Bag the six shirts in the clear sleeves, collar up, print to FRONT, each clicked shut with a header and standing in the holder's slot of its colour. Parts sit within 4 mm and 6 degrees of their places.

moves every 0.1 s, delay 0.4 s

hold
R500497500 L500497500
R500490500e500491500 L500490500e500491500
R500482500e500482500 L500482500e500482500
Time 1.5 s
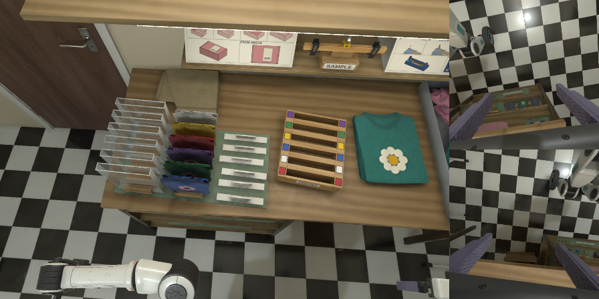C567 R647746244500600500400500510128e651690170 L397757252500600500401500510128e472688249

R500478500e500478500 L500477500e500478500
R500478500e499478500 L500477500e500478500
R500480500e500479500 L500480500e500479500
R500486500e501484500 L500487500e500483501
hold
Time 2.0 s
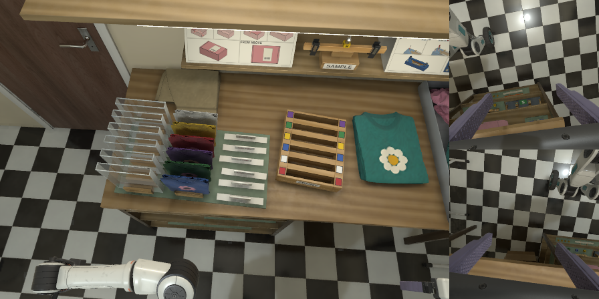C567 R647738244500600500400500510128e651684170 L397748252500600500401500510128e472681249

hold
hold
hold
hold
R500500500500500500460 L500490492502498498500
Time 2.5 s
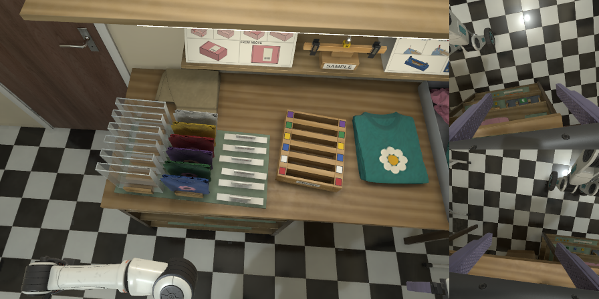C567 R647733244500600500400500510128e651677170 L397744252500600500401500510128e472674250

R500500500500500500460 L500481484504496496500
R500500499500500500460 L501479479505496496500
R500500499500500500460 L501482480504496496500
R500500500500500500460 L501489489502497497500
R500500501500500500469
L500500500500500500500
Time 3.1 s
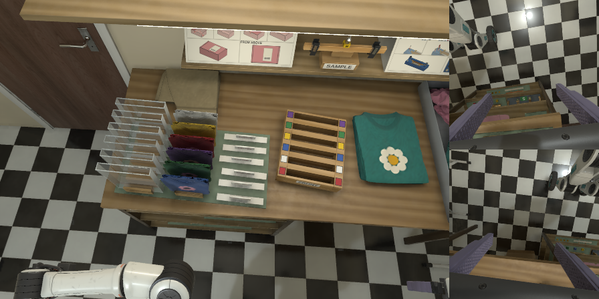C567 R647733244500600500400500510092e651677170 L397737246504600505400504506128e470669246

hold
hold
hold
R500500500500499499500
R500501501501497497500
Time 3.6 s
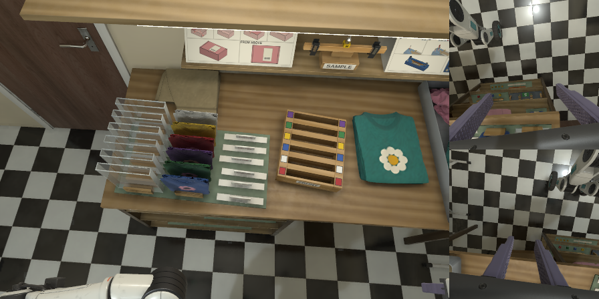C567 R647733244500600500400500510042e651677170 L398735244506600507400506503128e468667244

R499501502502496495500e502503499
R499501502502495494500
R500501503503493493500e502504498
R500500504504492491500e503506498
R499499506505491490500e503506498
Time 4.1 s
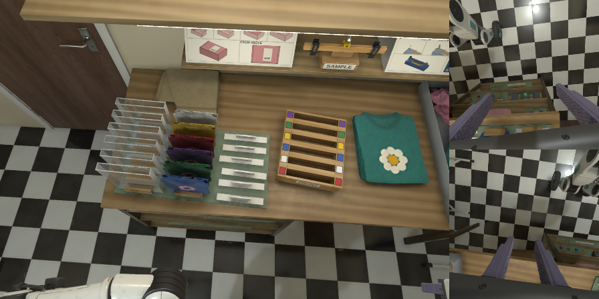C567 R647733244504600501400504506042e651678169 L398734244506600507400506503128e468667244

R499498509506489489500e503506498
R500497513508487487500e504508497
R501497519511484486500
R502499526513481487500
R503501534515478488500e508520492
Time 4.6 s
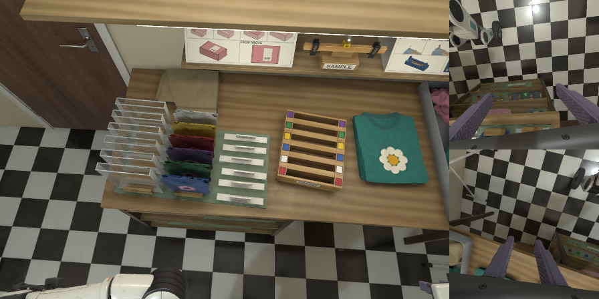C567 R647733248523596513404525488042e653680168 L398735244506600507400506503128e468667244

R501503540516474489500e508524492
R495502542516472489500e509528492
R487499543516471487500e509530496
R476495544517469485500e508529499
R464489544520467484500e507532502
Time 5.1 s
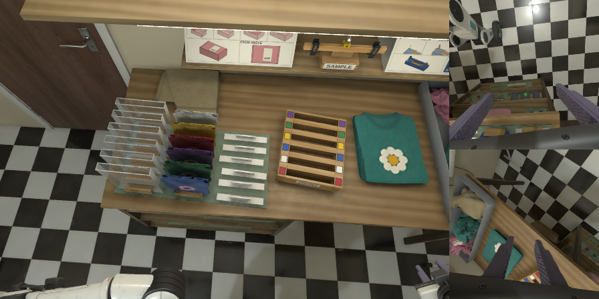C567 R648733263532583546421550465042e657690165 L398735244506600507400506503128e468667244

R455478544524468484500e506533507
R452463543528472487500e506531510
R454450540531476493500
R457439534533479499500
R460435524533481503500e501522518
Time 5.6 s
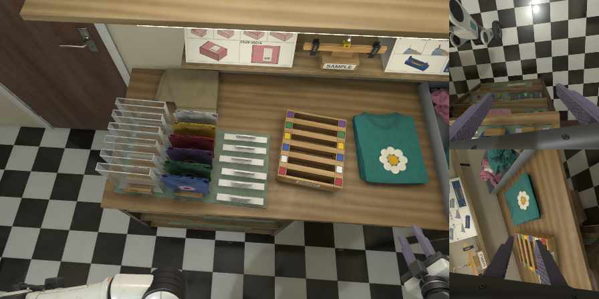C567 R630726290509546588471586458042e661707165 L398734244506600507400506503128e468667244

R459437514531480503500e499519520
R454443504529478502500e498518522
R449453495526476499500e496520526
R443465486523474495500
R438477477521473492500e493516529
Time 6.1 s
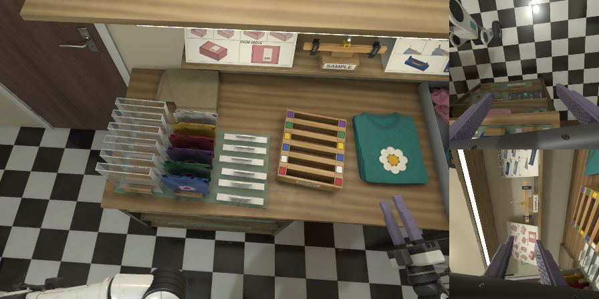C567 R609696303476494597481598501042e661720175 L398734244506600507400506503128e468667244

R433488470519472488500e491515532
R431502465516472484500e488512535
R434513463515474480500e488507533
R439524464514476477500e486504534 L500500500
R445533468512479474500e485501534
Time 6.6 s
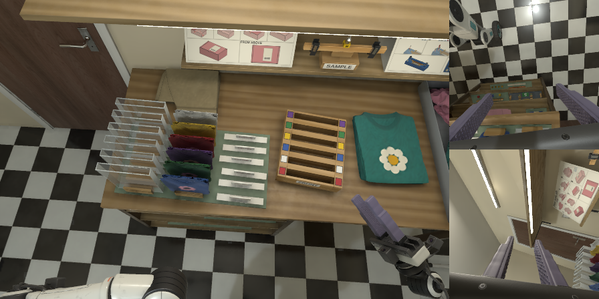C567 R572679292427465558484592536042e658729191 L398734244506600507400506503128e468667244

R453541474510482472500e484498533
R463547480508485471500e483495531
R472550487507488470500e483492529
R481551494506492469500e482490528
R489549501505495469500e482488526
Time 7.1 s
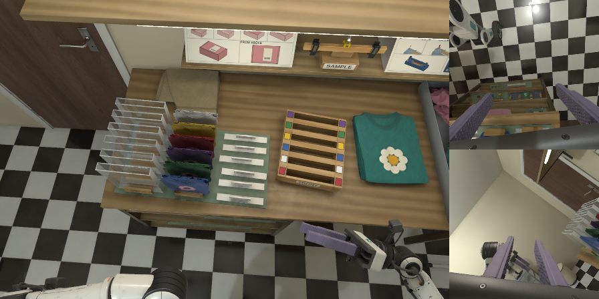C567 R543694276402494520505585552042e650731210 L398734244506600507400506503128e468667244

R497545508505498470500e482486524
R503540512505500471500e482485522
R508533516505503473500e480487521
R512527518506505474500e483487517
R516521519506506476500e485486514
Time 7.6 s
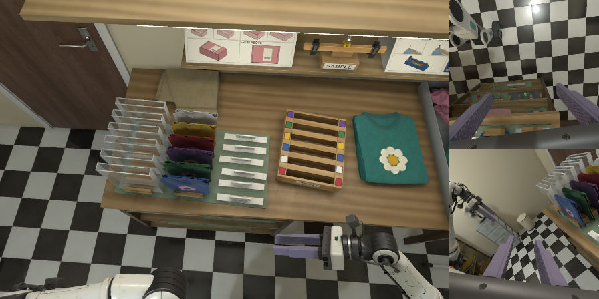C567 R533721274412548508541566563042e640726225 L398734244506600507400506503128e468667244

R517515519505507478500e483487514
R517509519505508481500e483487513
R516505517505508483500e487488509
R516502515505507485500e488488508
R514499513505507488500e489490507
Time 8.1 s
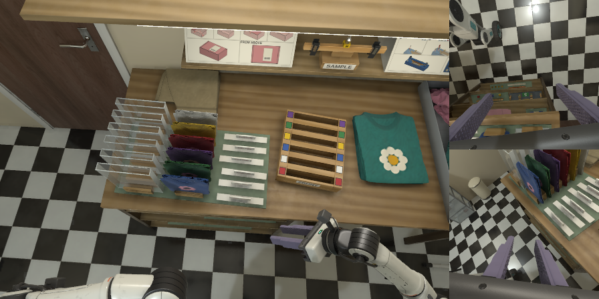C567 R540734284445581520571532562042e631719234 L398734244506600507400506503128e468666244

R512498510504506490500e490493506
R509497508503505492500
R507498506502504494500
R504498503502502497500
R502499502501501499500
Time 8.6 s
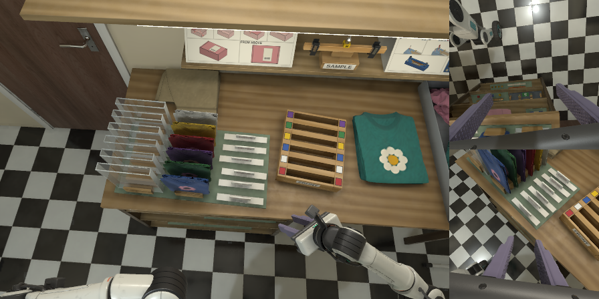C567 R549735292472590533584507553042e624713239 L398734244506600507400506503128e468666245

R501500501
hold
hold
hold
B502500501
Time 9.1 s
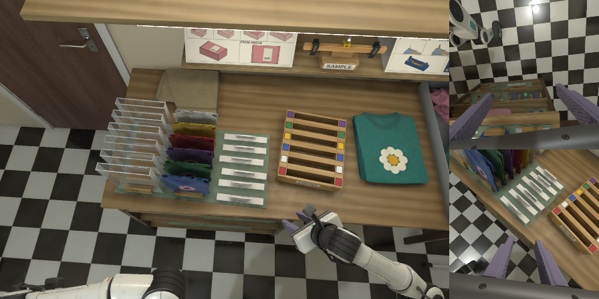C567 R551735294479591536587500550042e623711239 L398734244506600507400506503128e468666245

B510500503
B521500507
B533500511
B543501515
B552501517
B558501519
B561501521
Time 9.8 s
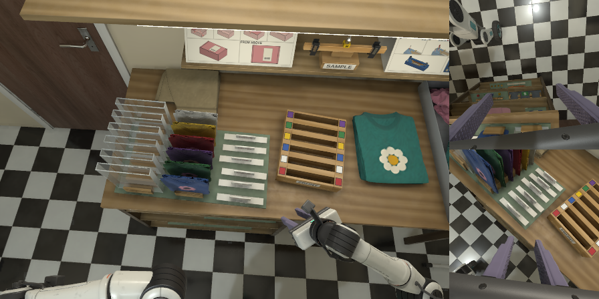C567 R549734300478590536586500551042e623711250 L397734247506599508400506502128e467666252

B563501522
B563501521
B560501520
B555501519
B548501517
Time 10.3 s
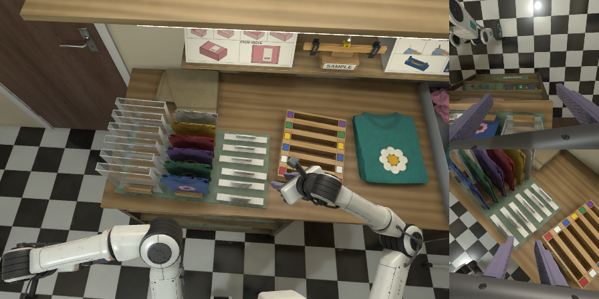C567 R542735333475591534582500557042e618711289 L393734269506600508400506495128e463666279

B540501513
B530501510
B518500506
B507500503
B500500506
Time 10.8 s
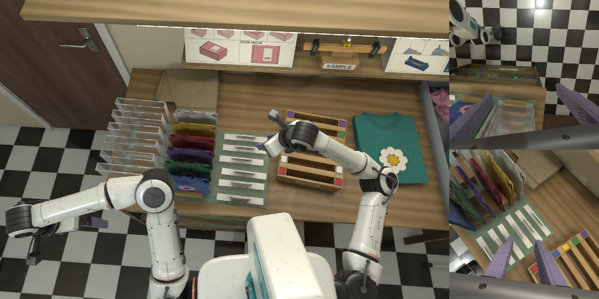C567 R531735365473591532578501563042e611711325 L388735291505600508401506487128e457666304

B499500516
B500500528
L499501500 B500500539
R499500500 B500500549
R499499499 B501500558
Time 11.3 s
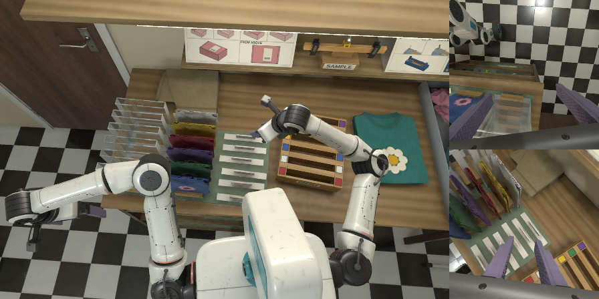C567 R527735371472591532576501565042e607711332 L386734293505600508401506485128e455666307

L499500499 B501500565
B500500570
R499500500 L500500499 B500500573
B500500575
B500500576
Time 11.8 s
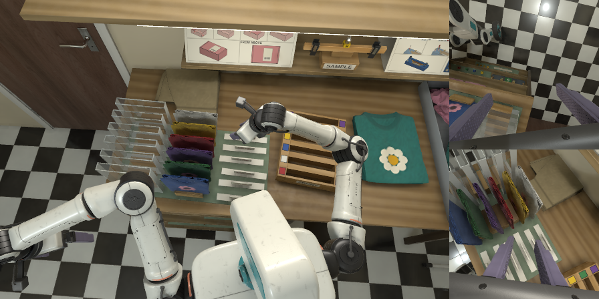C567 R500735369466591525561501580042e587711347 L378734263503600509407506464128e442666292

B500500574
B500500571
B500500565
R501500500 B500500558
L500500501 B500500550
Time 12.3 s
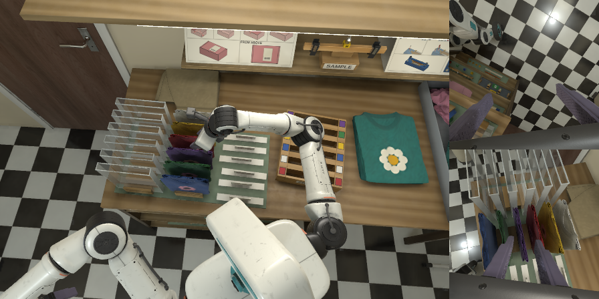C567 R467735358461591516538500593042e554711361 L377734225501599510419506442128e431666266

B500500540
B500500530
R501500501 L500500501 B500500518
B500500507
R501500501 L500499502
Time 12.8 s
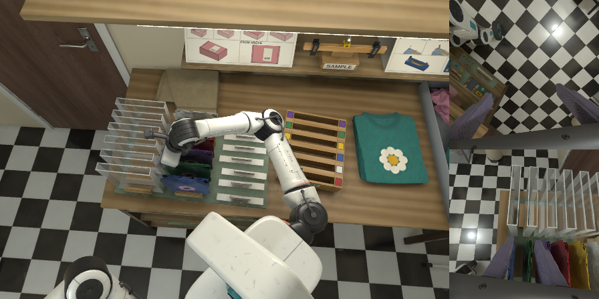C567 R442735342458591506516500599042e528711365 L384735192498599510434506425128e428666246

hold
L500500500
hold
hold
hold
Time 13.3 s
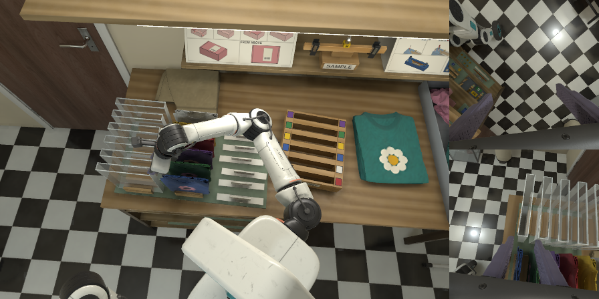C567 R437735339458591504511500599042e524711365 L387734186498600510438506422128e428666243

R504503500500500502500
R509508499501500504500
R518515497501500508500
R526521496501500511500
R531525496501500513500
R532527496501499514500
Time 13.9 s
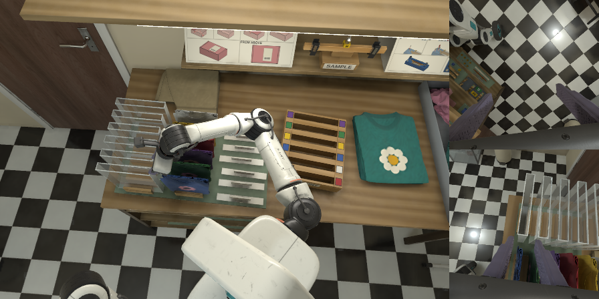C567 R439736339455589505511500599042e527713366 L386734186498600510438506422128e428667243

R528528495501499511500
R521525496501499507500
R513520497
R507515498
hold
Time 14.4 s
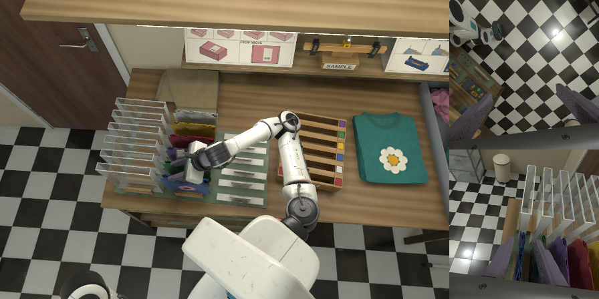C567 R456751336434575507511500599042e556727370 L387734186498600510438506422128e428667243

R501502500
R500500500500500500460
R500500501500500500460
R500501501500500500460
R500500500500500500473
